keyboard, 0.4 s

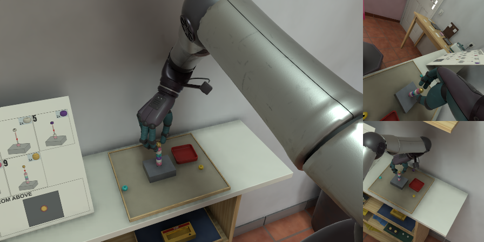R -52 513 625, 0 100 0, -65 0 -76, 21, tips 15 29 124, 24 65 126, 6 65 125, -10 41 61, -22 39 56. Camera 630, 1 57 82, 100 -2 0

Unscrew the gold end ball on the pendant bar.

> d1 s1 e35 x1 ring 0 1 2 little 0 0 1
